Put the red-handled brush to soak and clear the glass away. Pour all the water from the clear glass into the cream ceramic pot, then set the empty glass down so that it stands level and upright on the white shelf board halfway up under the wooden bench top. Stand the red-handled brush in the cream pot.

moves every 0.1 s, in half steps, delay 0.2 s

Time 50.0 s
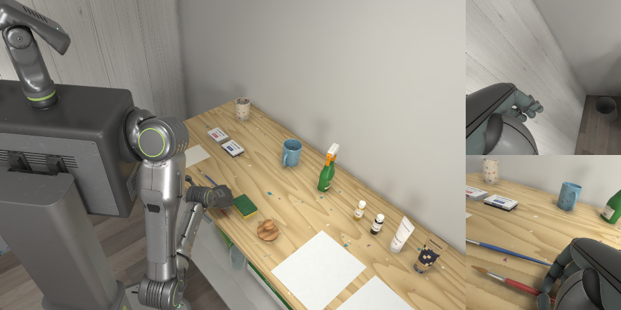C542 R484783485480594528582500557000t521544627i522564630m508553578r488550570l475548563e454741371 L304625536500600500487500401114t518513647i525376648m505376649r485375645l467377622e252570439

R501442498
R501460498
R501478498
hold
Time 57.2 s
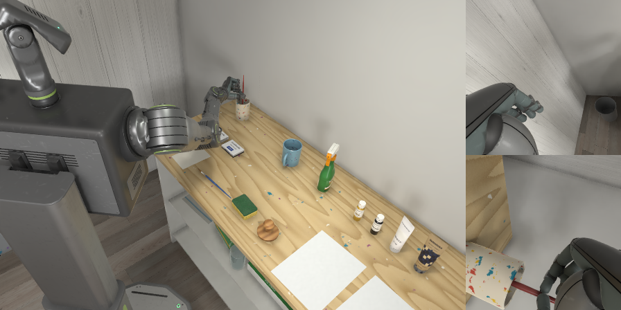C542 R516751632586535536462500592000t521544628i522564630m508552580r488550572l474548564e476714505 L304625536500600500487500401114t518513647i525376648m505376649r485375645l467377622e251571438

R501502496
hold
hold
hold
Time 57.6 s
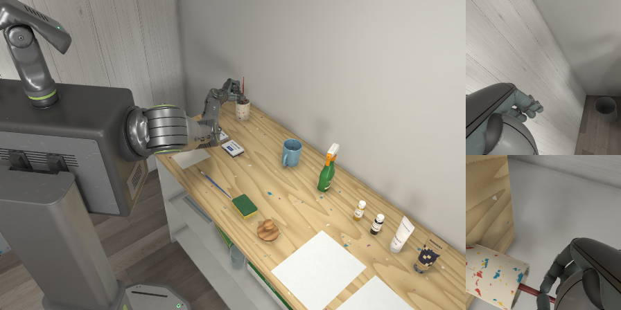C542 R516753632586535536462500592000t521544628i522564630m508552580r488550572l474548564e476713506 L305625536500600500487500401114t518513647i525376648m505376649r485375645l467377622e251571438

hold
hold
hold
Rt500501499i500499499
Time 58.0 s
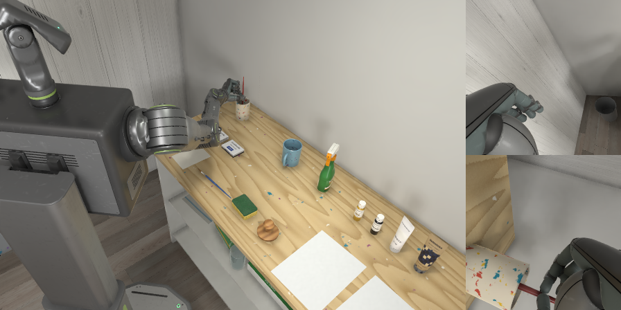C542 R516753632586535536462500592000t521544628i522564630m508552580r488550572l474548564e476713506 L304625536500600500487500401114t518513647i525376648m505376649r485375645l467377622e251571438

Rt499500500i500499500
Rt500499500i500501500
hold
Rt501498500i500502500
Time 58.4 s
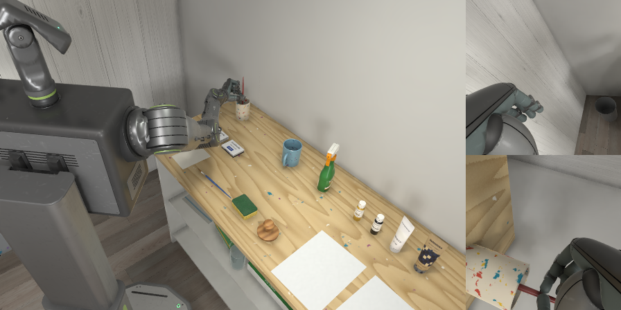C542 R516753632586535536462500592000t520544628i522564630m508552580r488550572l474548564e476713506 L304625536500600500487500401114t518513647i525376648m505376649r485375645l467377622e251571438

Rt500495500i499506500m500500503r500500502l500500502
Rt500492500i499509500m500498504l500500503
Rt500492500i499510499m499499506r500500502l500500503
Rt500495500i499506500r499500502
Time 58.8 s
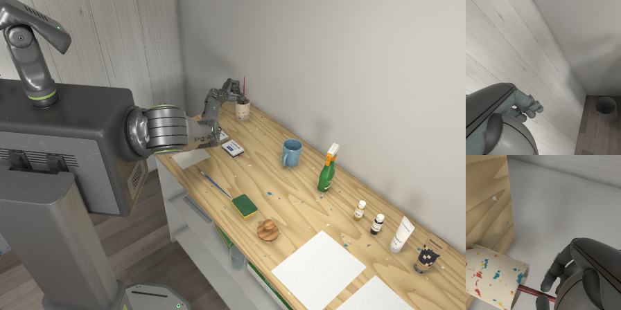C542 R516753632586535536462500592005t521539628i522571630m508552583r489550573l474548566e476713506 L304625536500600500487500401114t518513647i525376648m505376649r485375645l467377622e251571438

Rt500499500r499500502l500500502
R497494493m500501502r500500502l500500502
R488488489r500500502
R475482483t500496500i500504499r500499502l501500501
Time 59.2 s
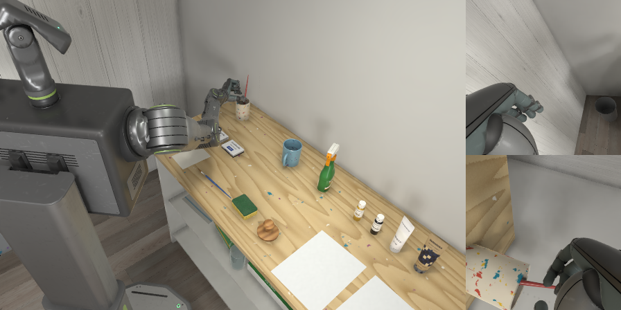C542 R516753632586535536462500592012t521535628i521577630m507551587r488550576l474548569e476713505 L304625536500600500487500401114t518513647i525376648m505376649r485375645l467377622e251571438

R461474479t499493500i499507499
R448468473t499491500i499509500r500499501l501499501
R438460470r500499501
R436460469t499496500
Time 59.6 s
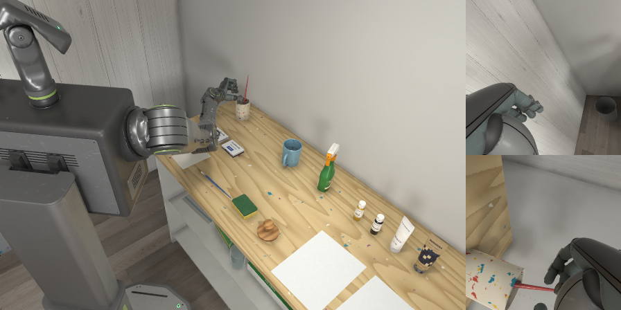C542 R510749630586536536461500592022t520528628i520584629m507552588r488548578l475547570e473718502 L305625536500600500487500401114t518513647i525376648m505376649r485375645l467377622e251571438

R440462472
R452468475
R463474480
R477484484
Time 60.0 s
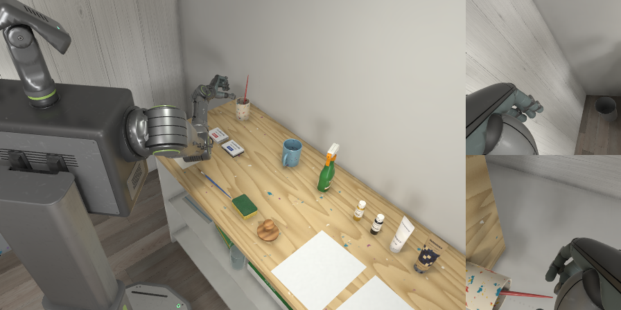C542 R499743625586536536461500592027t519524628i520587630m507552588r488548578l475547571e468723497 L304625536500600500487500401114t518513647i525376648m505376649r485375645l467377622e252571438

hold
hold
hold
R501496498
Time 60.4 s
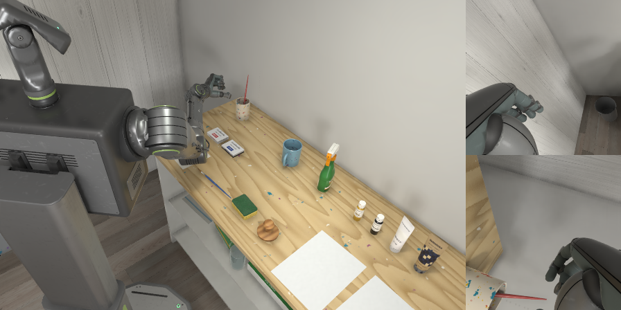C542 R496741624586536536461500592027t519524628i520587630m507552588r488548578l475547571e465725496 L304625536500600500487500401114t518513647i525376648m505376649r485375645l467377622e252570438

hold
hold
hold
hold
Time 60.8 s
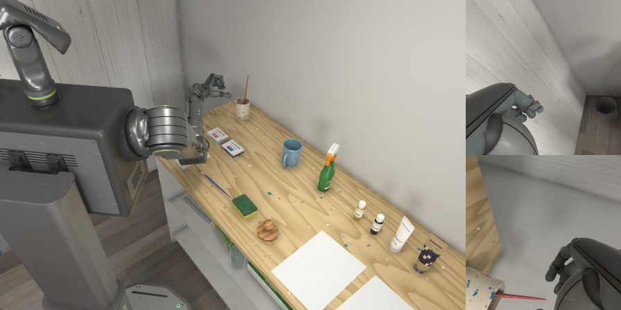C542 R496741624586535536462500592027t519524628i520587630m507552588r488548578l475547571e465725496 L304625536500600500487500401114t518513647i525376648m505376649r485375645l467377622e252571438

R503498499
hold
hold
R502498497
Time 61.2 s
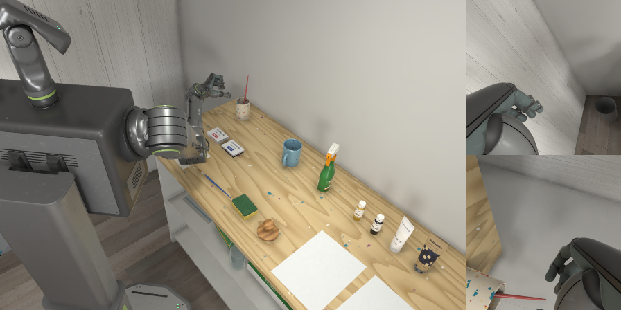C542 R496741624586535536462500592027t519524628i520587630m507552588r488548578l475547571e465724496 L304625536500600500487500401114t518513647i525376648m505376649r485375645l467377622e252571438

hold
hold
hold
hold
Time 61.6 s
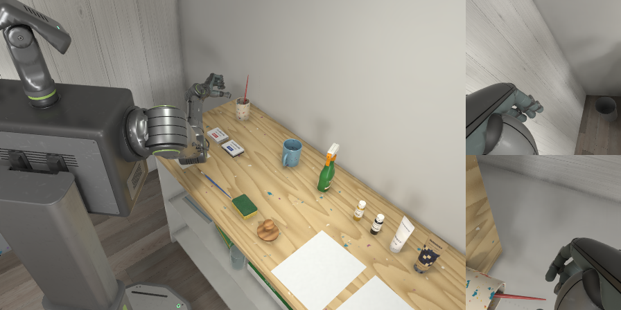C542 R496741624586535536462500592027t519524628i520587630m507552588r488548578l475547571e465724496 L304625536500600500487500401114t518513647i525376648m505376649r485375645l467377622e252571438

hold
hold
hold
hold
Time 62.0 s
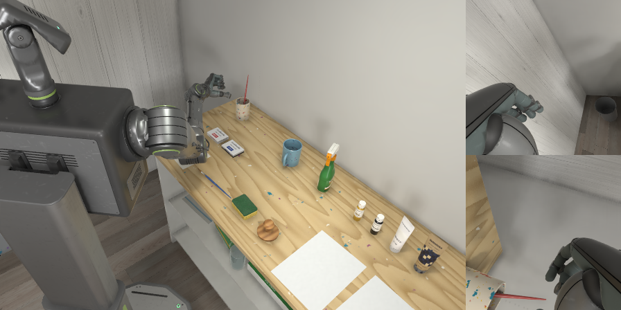C542 R496741624586535536462500592027t519524628i520587630m507552588r488548578l475547571e465724496 L304625536500600500487500401114t518513647i525376648m505376649r485375645l467377622e252571438

hold
hold
hold
hold
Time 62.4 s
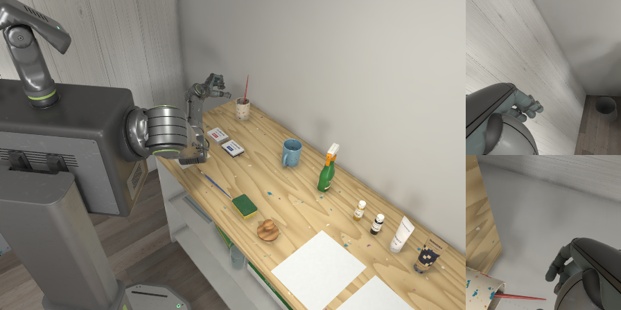C542 R496741624586535536462500592027t519524628i520587630m507552588r488548578l475547571e465724496 L304625536500600500487500401114t518513647i525376648m505376649r485375645l467377622e252571438

hold
hold
hold
hold
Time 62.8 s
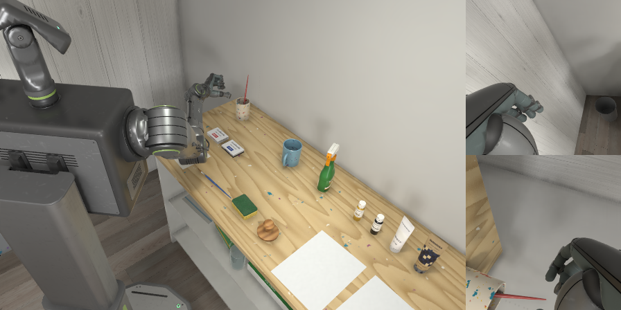C542 R496741624586535536462500592027t519524628i520587630m507552588r488548578l475547571e465724496 L304625536500600500487500401114t518513647i525376648m505376649r485375645l467377622e252571438

done
